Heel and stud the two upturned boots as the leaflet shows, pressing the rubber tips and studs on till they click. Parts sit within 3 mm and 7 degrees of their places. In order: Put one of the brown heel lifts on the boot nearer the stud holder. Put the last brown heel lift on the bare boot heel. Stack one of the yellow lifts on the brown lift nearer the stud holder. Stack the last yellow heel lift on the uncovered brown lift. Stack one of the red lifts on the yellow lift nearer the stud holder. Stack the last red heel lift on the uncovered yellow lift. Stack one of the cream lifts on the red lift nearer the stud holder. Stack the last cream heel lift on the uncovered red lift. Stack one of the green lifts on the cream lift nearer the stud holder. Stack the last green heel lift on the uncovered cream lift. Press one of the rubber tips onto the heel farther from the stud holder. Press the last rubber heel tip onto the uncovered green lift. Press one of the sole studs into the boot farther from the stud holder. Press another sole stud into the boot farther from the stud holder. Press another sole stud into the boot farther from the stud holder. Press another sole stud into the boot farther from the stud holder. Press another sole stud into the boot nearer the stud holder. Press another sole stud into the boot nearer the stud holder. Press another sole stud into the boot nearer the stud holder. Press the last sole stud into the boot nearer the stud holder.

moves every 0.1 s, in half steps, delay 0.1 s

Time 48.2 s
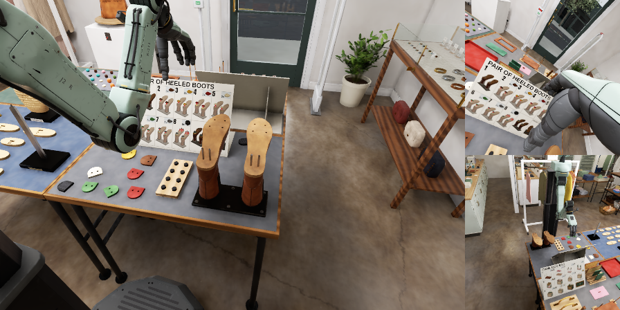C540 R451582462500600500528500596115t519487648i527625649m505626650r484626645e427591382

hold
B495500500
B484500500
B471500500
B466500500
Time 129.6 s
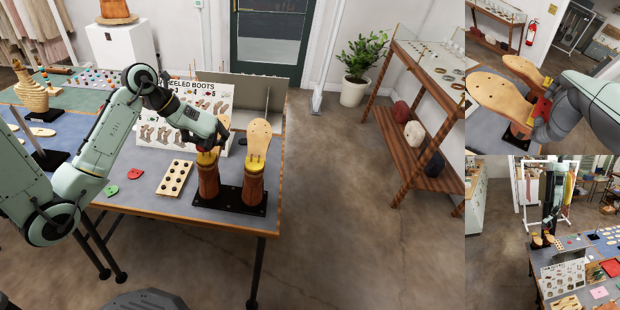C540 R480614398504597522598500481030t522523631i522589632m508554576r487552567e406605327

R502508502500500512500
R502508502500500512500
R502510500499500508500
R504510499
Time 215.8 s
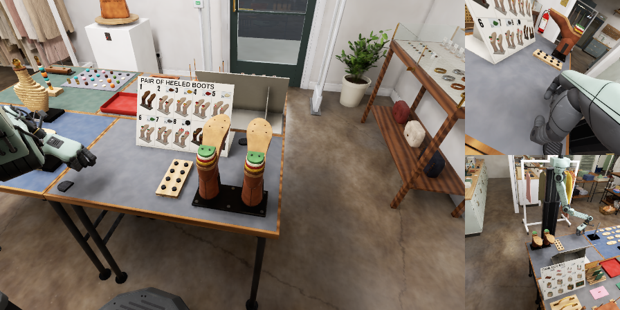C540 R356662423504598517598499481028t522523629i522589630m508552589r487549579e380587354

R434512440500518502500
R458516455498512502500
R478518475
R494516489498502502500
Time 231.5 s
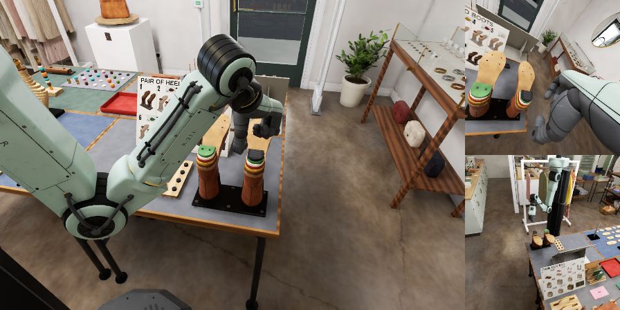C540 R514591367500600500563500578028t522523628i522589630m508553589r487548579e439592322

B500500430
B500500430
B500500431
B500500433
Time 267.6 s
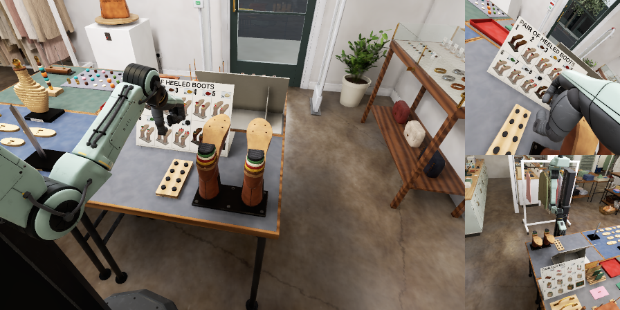C540 R446625428499600499524501597010t523536628i524576630m508552590r487548580e416591321

R492600531502524498500
R496600531504522497500
R512596527504522497500
R533586520502522500500
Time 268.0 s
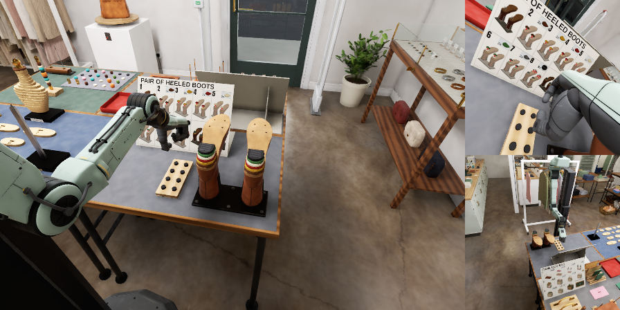C540 R446647435500600499540501591010t523536628i524576630m508552590r487548580e414591323

R546572514502518500500
R537554507504512497500
R519534504
R506518501502502500500
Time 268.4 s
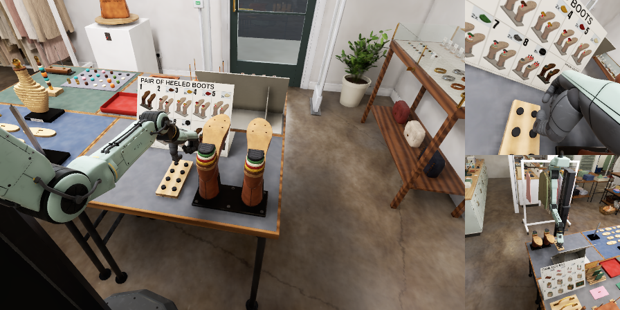C540 R453662437500600499551501586010t523536628i524576630m508552590r487548580e416589328

R502508500
hold
hold
hold
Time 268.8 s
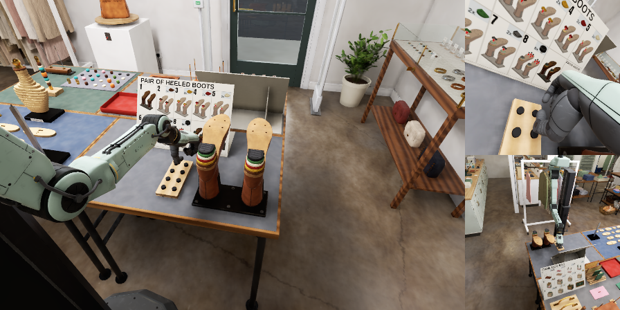C540 R454663438500600500551500586010t523536628i524576630m508552590r487548580e417589329

R500518500
R500534500
R500536500
R500530500
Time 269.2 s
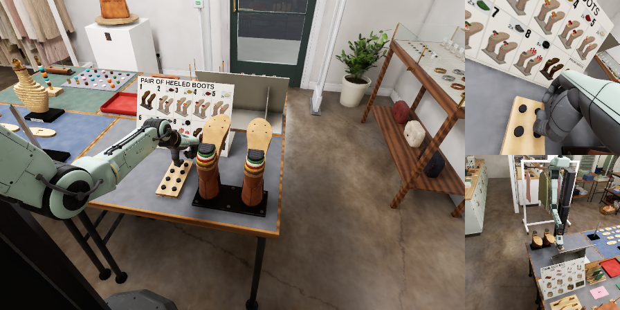C540 R454668438500600500551500586010t523536628i524576630m508552590r487548580e417589330

R500520500
R500510500
hold
hold
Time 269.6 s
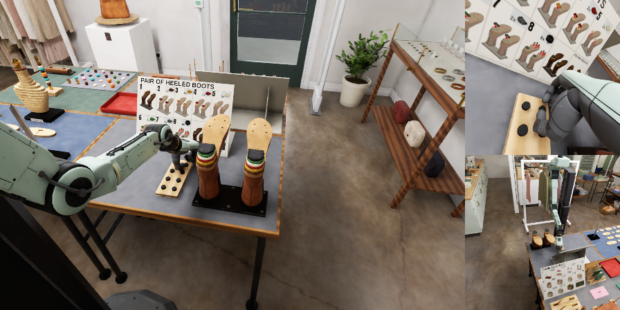C540 R454672438500600500551500586010t523536628i524576630m508552590r487548580e418588331

Rt500501500i500498500
Rt500505500i501495500
hold
Ri501495500
Rt500497500i500495500
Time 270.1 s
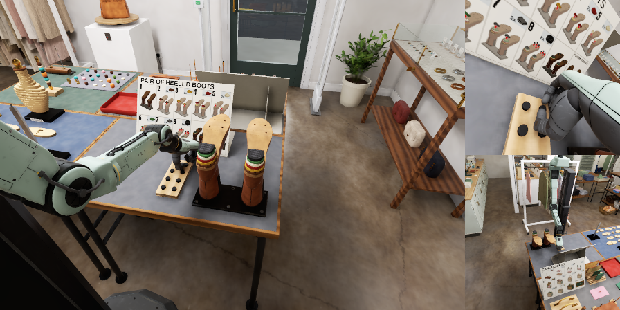C540 R454672438500600500551500586005t523539629i524572630m508552590r487548580e418588331

Ri500495500
Rt500500499i500499499r500500499
Rt500505498i500498498m500500497r500500497
Rt501508497i501495497m500499496r500500496
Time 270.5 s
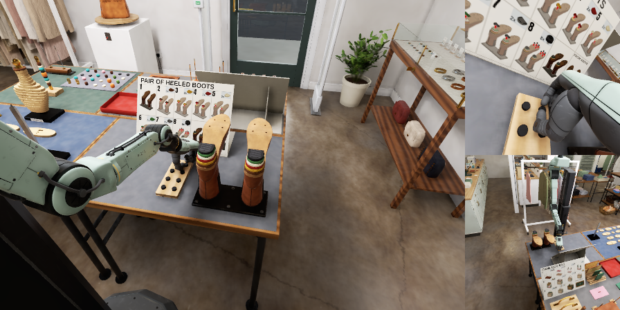C540 R454672438500600500551500586005t522536629i525568631m508552590r487548580e418588331

Rr500500496
Rt500508497i501492496m500500496r500500496
Rm500500496r500500497
Rm500500496r500500497
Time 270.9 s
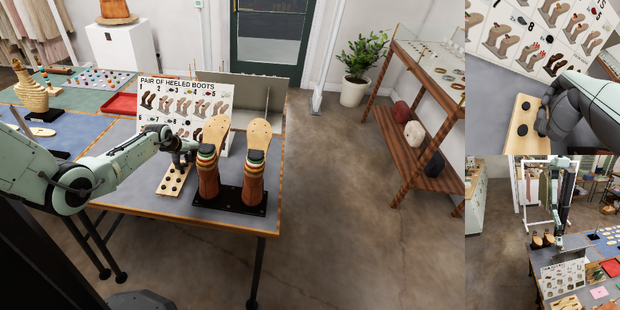C540 R454672438500600500551500586004t522538629i524569630m508552585r487549575e418588331

Rt501508497m500500496r500501497
hold
Ri501493497m500500496r500501497
R500498500
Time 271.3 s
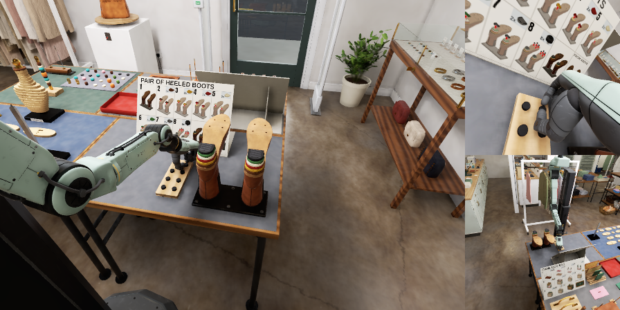C540 R454672438500600500551500586004t522538629i524569630m508552580r487549571e418588331

R500494500m500501497r500501497
R500490500
R500486500
R500482500m500501499r500501499
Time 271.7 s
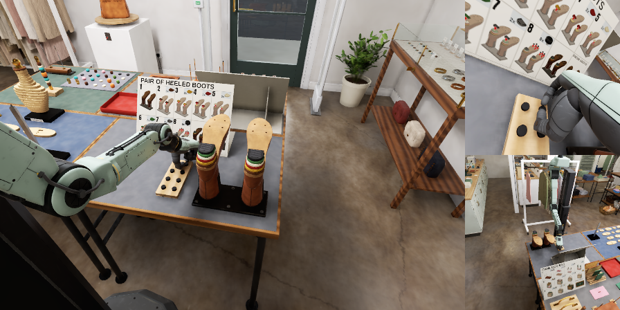C540 R454671438500600500551500586004t522538629i524569631m508553577r487550568e417588331

R498476500
R494462501
R488448502
R480440505
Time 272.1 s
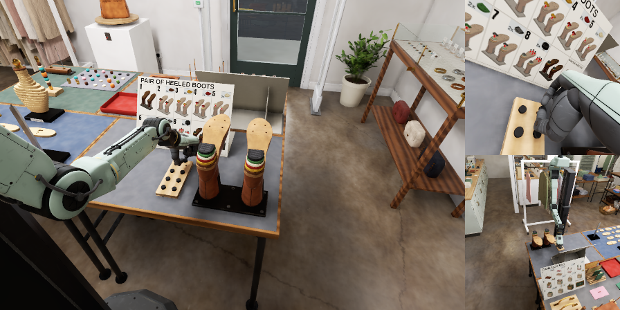C540 R453665438500600500551500586004t522538629i524569631m508554576r487551567e417589329

R477440507
R475440509
R477440509498498500500
R483438508
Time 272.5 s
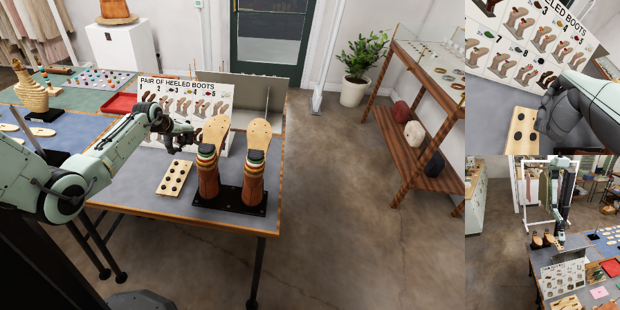C540 R449652439500600501551500586004t522538629i524569631m508554576r487551567e415590328

R491436505
R499436504
R506436503
R514436502
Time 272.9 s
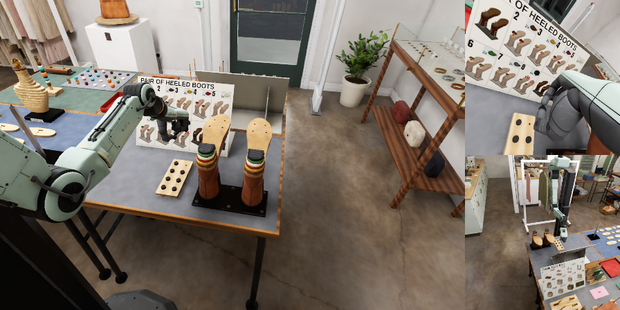C540 R446638440500600500550500586004t522538629i524569631m508554576r487551567e414589329

R520436499
R526440499
R532442498
R536444497
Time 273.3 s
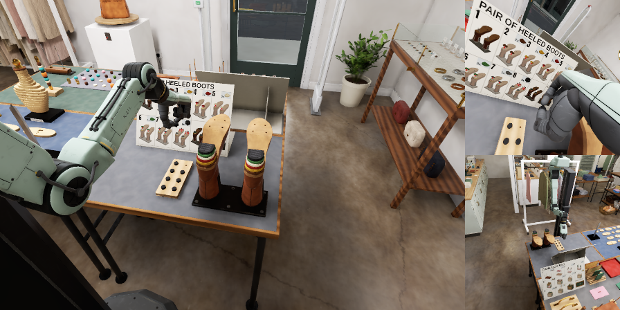C540 R451624440500600500550500586004t522538629i524569631m508554576r487551567e416588332

R540448495
R542450496
R548454496
R554464495
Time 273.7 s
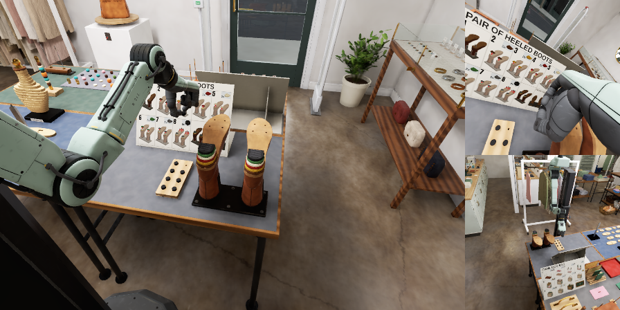C540 R459612440500600500550500586004t522538629i524569631m508554576r487551567e421586336

R558470494
R561480492
R563486492
R565494491
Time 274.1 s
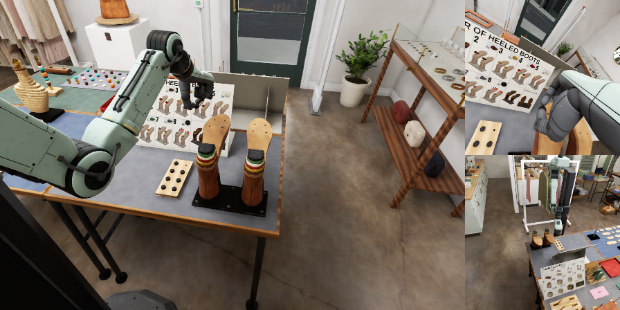C540 R472605438500600500550500586004t522538629i524569631m508554576r487551567e427583339

R565496491
R565502491
R565504491
R565504491502500498500
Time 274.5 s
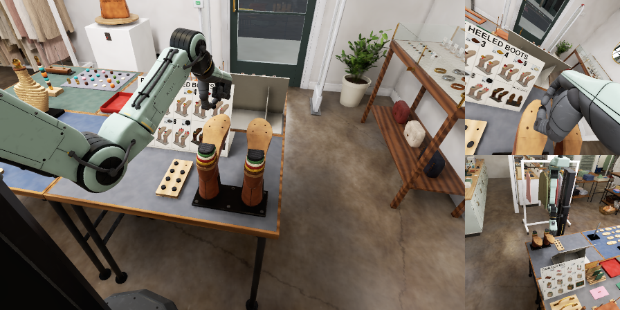C540 R486605437499600499550501586004t522538629i524569631m508554576r487551567e434581341

R565504491
R565504491
R563506490
R565504489
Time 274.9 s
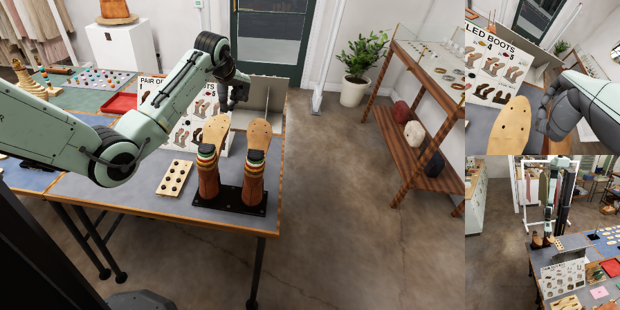C540 R501606435500600500550500587004t522538629i524569631m508554576r487551567e441578342

R565504491
R565504491
R563506492
R563510492
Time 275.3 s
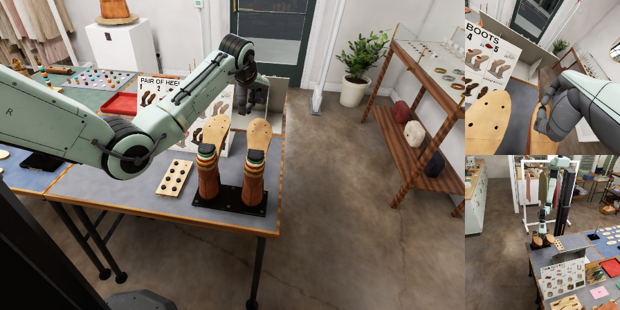C540 R515607433500600500550500587004t522538629i524569631m508554576r487551567e449573343

R559516492
R541524493
R524526495
R508518499
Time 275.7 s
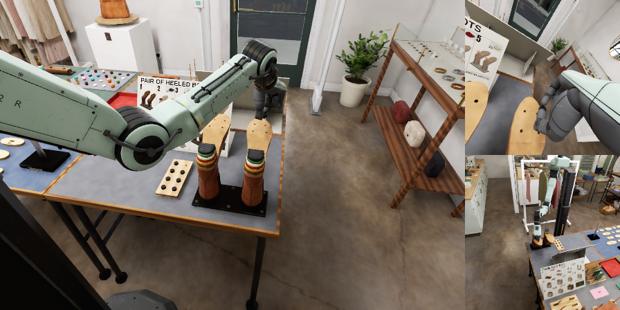C540 R528611431500600500550500587004t522538629i524569631m508554576r487551567e456569344

hold
hold
hold
hold
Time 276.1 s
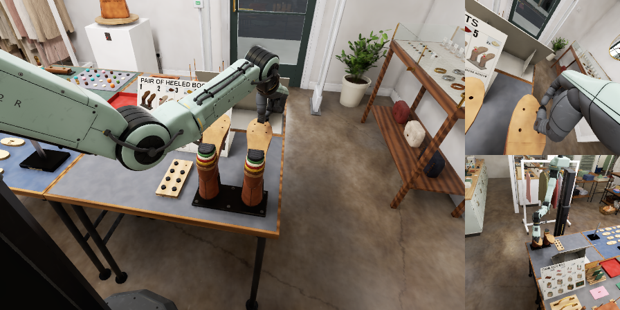C540 R529613431500600500550500586004t522538629i524569631m508554576r487551567e456569344

R498506500496500503500
R494514503492500503500
R496514503494500503500
R500510502
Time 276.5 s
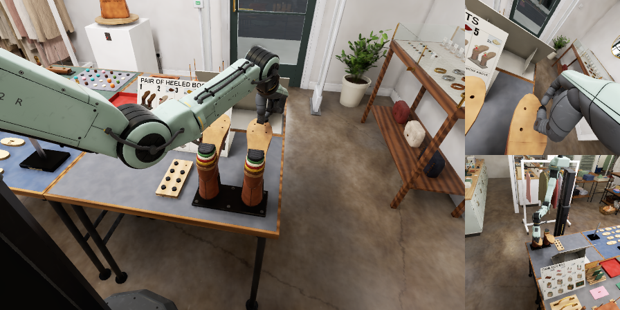C540 R528615431499600497550503586004t522538629i524569631m508554576r487551567e456568345

R502506500
R502504498
R502504500
R502504502
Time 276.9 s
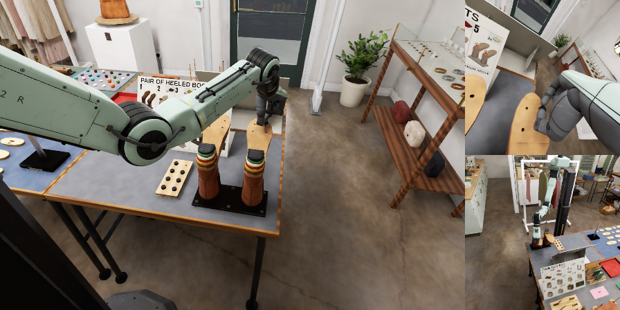C540 R528616432498600496550504586004t522538629i524569631m508554576r487551567e457567345

hold
R500504500
hold
R500506498
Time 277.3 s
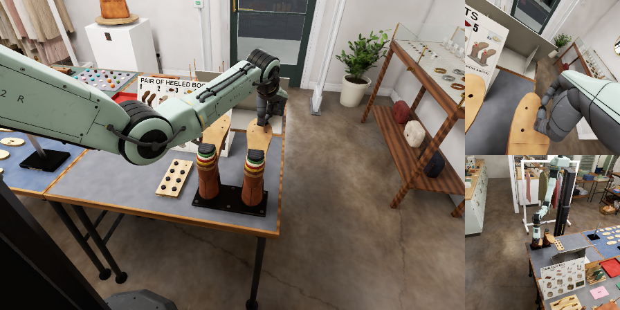C540 R529617432498600497550504586004t522538629i524569631m508554576r487551567e457567346

hold
hold
hold
hold
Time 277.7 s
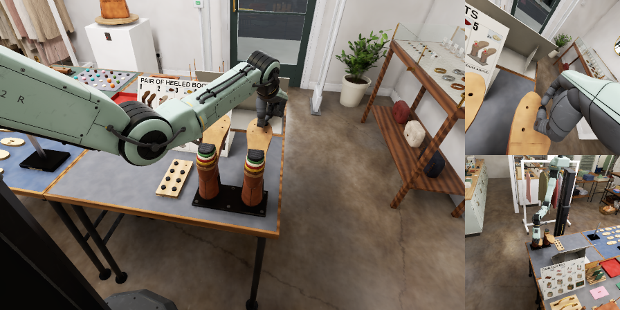C540 R529618432498600497550504586004t522538629i524569631m508554576r487551567e457567345

hold
R500504500
R500506500
R498508500
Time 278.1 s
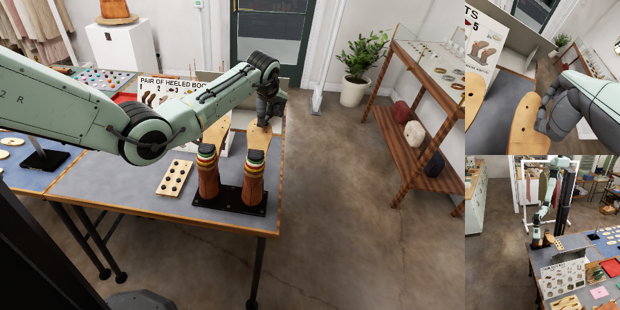C540 R529618432498600497550504586004t522538629i524569631m508554576r487551567e457567345

R498508500
hold
R500506500
hold
